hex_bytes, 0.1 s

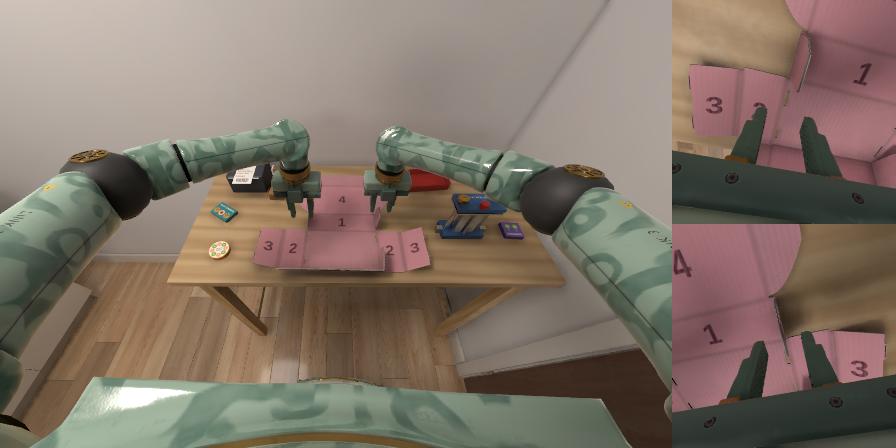R 128 503 439, 1 100 4, 100 -1 -2, 36. L -91 483 402, 0 100 -7, 100 0 -2, 36. Base. Head 2 53. Camera 1409, 0 80 60, 100 0 0

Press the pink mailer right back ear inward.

7FF7FB878800800800AB2800800800800800800AB5800800800800800
